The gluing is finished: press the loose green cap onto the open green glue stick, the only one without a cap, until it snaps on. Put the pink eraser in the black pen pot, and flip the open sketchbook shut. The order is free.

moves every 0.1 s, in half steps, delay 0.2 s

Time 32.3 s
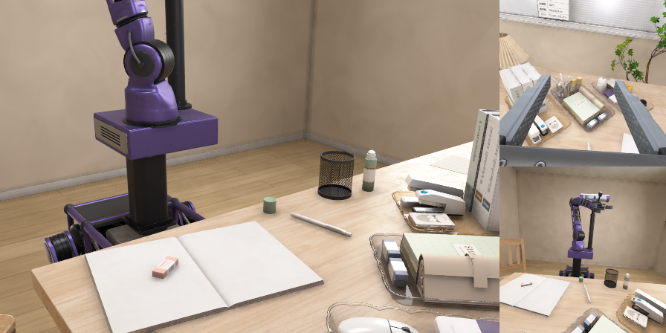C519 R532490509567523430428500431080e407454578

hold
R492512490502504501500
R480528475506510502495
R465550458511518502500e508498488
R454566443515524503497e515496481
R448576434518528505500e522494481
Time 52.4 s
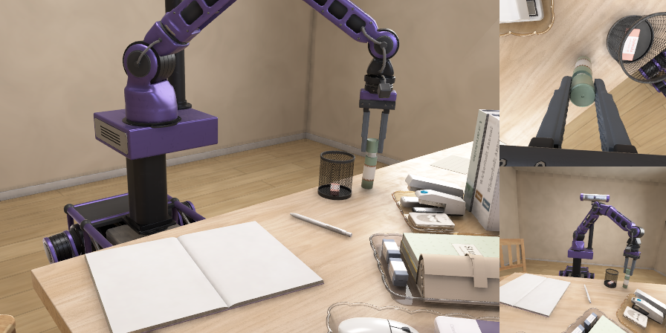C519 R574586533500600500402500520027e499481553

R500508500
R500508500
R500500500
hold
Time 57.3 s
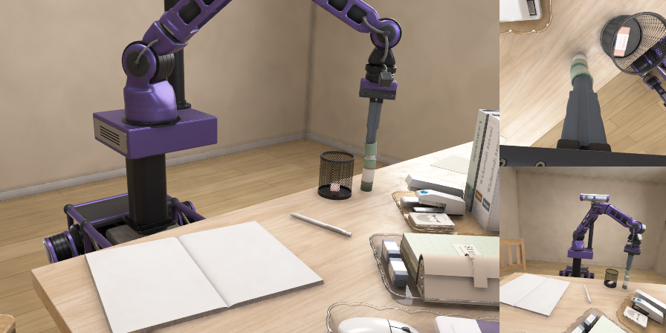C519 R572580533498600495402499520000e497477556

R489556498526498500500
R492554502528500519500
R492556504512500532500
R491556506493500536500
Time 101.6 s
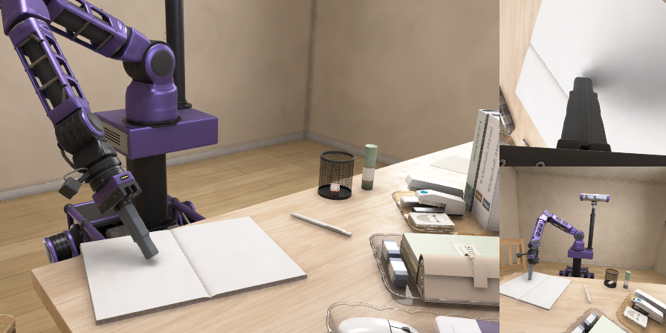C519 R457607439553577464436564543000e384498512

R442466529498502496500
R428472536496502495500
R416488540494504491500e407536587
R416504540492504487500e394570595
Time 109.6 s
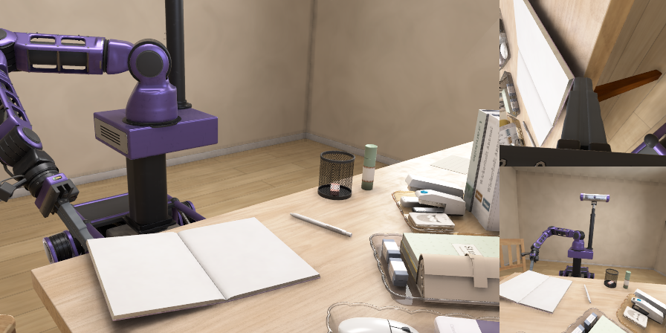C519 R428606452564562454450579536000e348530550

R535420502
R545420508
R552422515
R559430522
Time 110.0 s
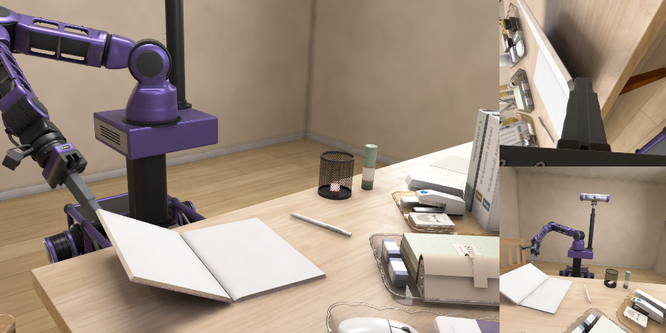C519 R435591453564562454450579536000e351515549

R565438529
R570448532
R575458535
R581470537
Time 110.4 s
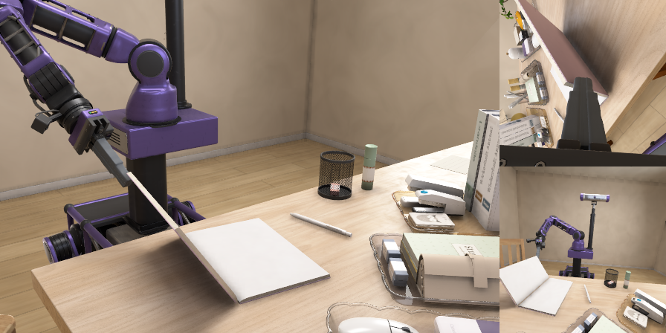C519 R448577458564562454450579536000e358498548

R586480537
R586492537
R584502539
R579512536
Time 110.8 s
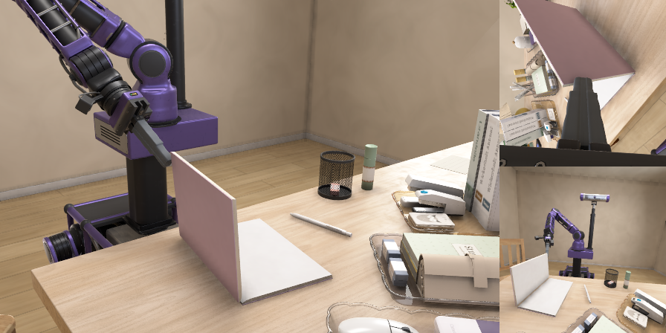C519 R466573466564562454450579536000e373481543

R572514533501500498525e575464459
R551506524
R531494515500500500540
R518484505500500500540
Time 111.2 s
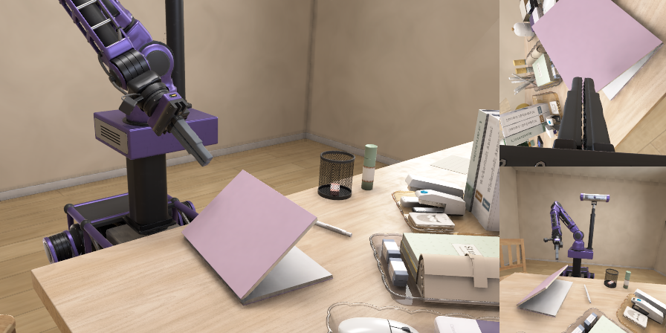C519 R481575473564561454450579536016e389472535

R514482500500498500529
R507480497
R503482499
R500490500
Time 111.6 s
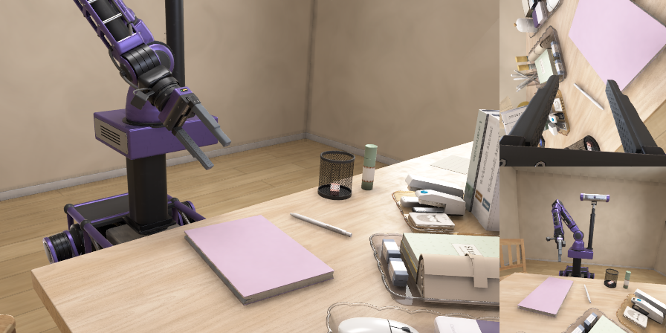C519 R484571474564561454450579536060e392470537

hold
hold
hold
hold
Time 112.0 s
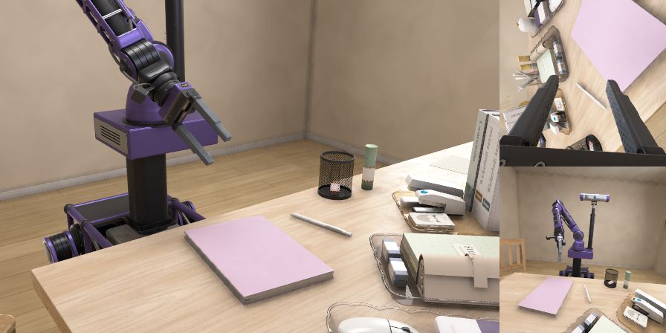C519 R484570474564561454450579535060e391469538

hold
hold
hold
hold
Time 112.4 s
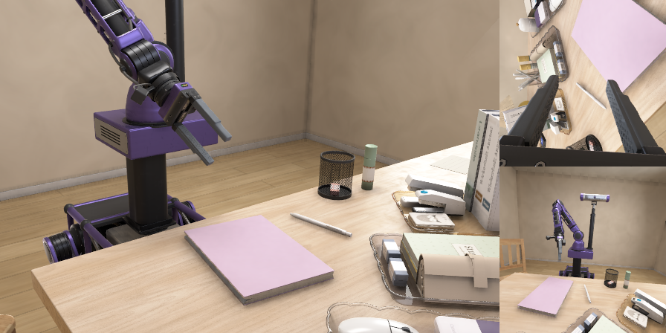C519 R484570474564561454450579535060e391469538

hold
hold
hold
hold
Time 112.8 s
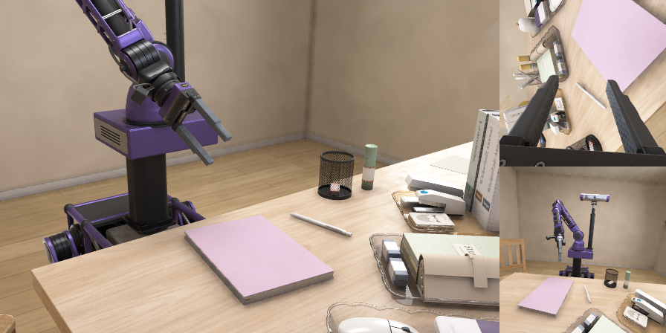C519 R484570474564561454450579535060e391469538

done
